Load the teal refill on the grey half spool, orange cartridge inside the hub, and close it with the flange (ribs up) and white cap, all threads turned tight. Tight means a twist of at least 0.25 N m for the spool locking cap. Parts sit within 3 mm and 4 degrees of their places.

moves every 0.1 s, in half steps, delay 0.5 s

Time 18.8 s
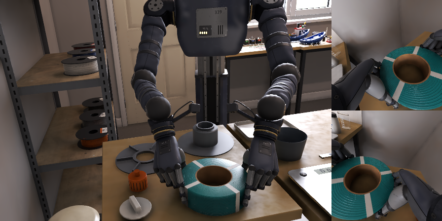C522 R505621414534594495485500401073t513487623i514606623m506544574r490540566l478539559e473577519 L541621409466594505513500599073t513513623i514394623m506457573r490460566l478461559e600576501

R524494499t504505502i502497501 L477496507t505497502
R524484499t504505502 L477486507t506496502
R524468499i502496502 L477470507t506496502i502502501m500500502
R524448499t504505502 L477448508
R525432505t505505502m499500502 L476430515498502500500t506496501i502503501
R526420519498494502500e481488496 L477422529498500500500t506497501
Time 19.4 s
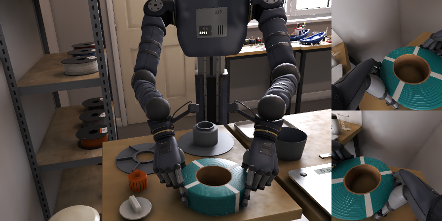C522 R505621414535594494485500401075t514485622i515608623m507543573r490540566l478539559e473578520 L541621409466594505513500599075t513514622i514394623m506456574r490460566l478461559e600576501

R525418536i503496502e470492504 L479418547t506497501e519504504
R528428558500494500500t506505502m500500501 L479426569498500500500t507497501i502501501e540506508
R529442578500492500500 L481440589500500500500e538516519
R530456592500492500500 L483456601500500500500m500501500e523532536
R531470596t507505502 L482468607500500500500i501503501
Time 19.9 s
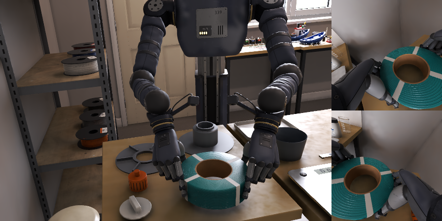C522 R505614415534594495485500401073t513487623i515607623m506544575r490540566l478539559e472577519 L541614409466594505513499599072t514512623i515394624m506456575r490460566l478461559e602575501

R529482598500492500500 L482482609500500500500m500501499
R530488600i503495502m501500500 L482488609500500500500
R532494600500492500500t508506502 L483492611500500500500t507496502
R532496600500492500500 L483492611500500500500
R530496602500492500500 L483496611t507495502i500501500
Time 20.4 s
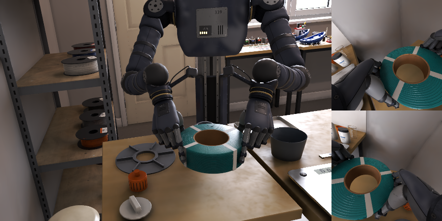C522 R505599430534594495488500401073t514487623i515607623m506543575r490540566l478539559e462580527 L542599426466594504509500600073t515513623i516393623m506456575r490460566l478461559e612580506

R532498600502492500500m500500501 L482498607500500498500
R530500594502492502500t508506502 L483498601t507494502m500501499
R530500584500492502500 L483498591500500500500e503516536
R530502572500492500500 L482500577500500500500t507494502i501502500
R530502559502492500500 L482502565i501503501m500501499
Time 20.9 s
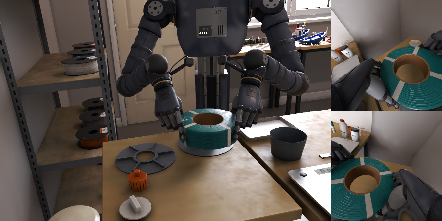C522 R507597455534594496491499400073t514487623i515606624m507543574r490540566l478539559e454587544 L543598452465594502506500600073t515514622i516395624m506456575r490460566l478461559e619589521

R528502548i504495502m499500501 L481500550t507493502i501504501m500501499
R527500535t509506502 L479498539500502498500i501506502
R527498521 L480496524i500507502
Ri504494502 L478494512500502500500t506492502i500508502
Li501509502
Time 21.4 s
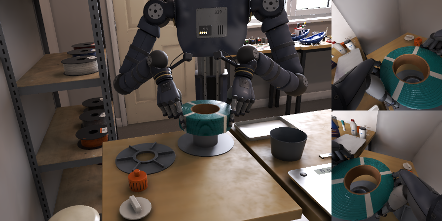C522 R508599477534594497494499400072t514487623i515606623m507543574r490540566l478539559e448589561 L544599475465594501503500600072t515513623i516396624m506456574r490460566l478461559e624594534

L479494506i501510503
Rt510508502m501500501 Lt506491503i501510503
hold
Rm501501501 Lt506492502m499500500
Rt510509503
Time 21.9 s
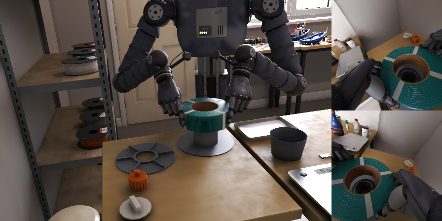C522 R508600483535594498495500400073t514487623i515606624m505543574r490540566l478539559e447589566 L545600482465594501502499600072t515514622i515398624m506457574r490460566l478461559e625596538

Ri504496502 Lt506493501i502510502
Lt505494501
Rt510509502 Lt507495501
Lt507495501
Rt509507502
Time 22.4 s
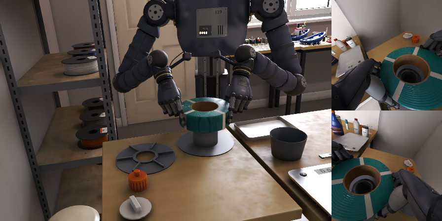C522 R508600483535594498495500400073t515486622i515605624m506543574r490540566l478539559e447589566 L545600482465594501501499600072t515515622i515399625m506457574r490460566l478461559e625596539

Rt508507502 Lm500500501
Rt508506501 Lt506495501
Rt507505501 Lt504495501m501501501
Rt507504500m499500501 Lt503495501
Rt506503500 Li502510503
